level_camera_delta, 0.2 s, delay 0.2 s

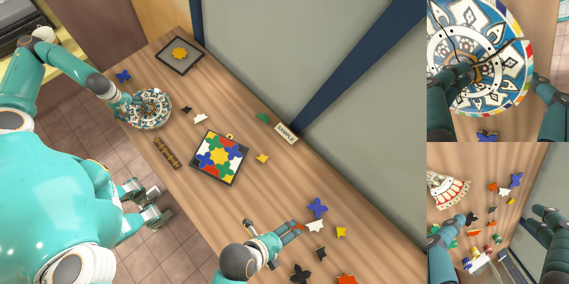R 187 639 -84, 65 76 8, 57 -55 61, 96, tips 0 -59 145, 12 58 146, -12 51 146. L -370 773 409, 12 99 6, -86 13 -49, 87, tips 0 54 146, 12 -50 146, -12 -49 146. Base. Camera 1636, -2 94 33, 100 3 0

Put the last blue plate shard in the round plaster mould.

R500500500500500500499t500500500i500500500m500500500 L502503501500500500485t500495500i500504500m500505500
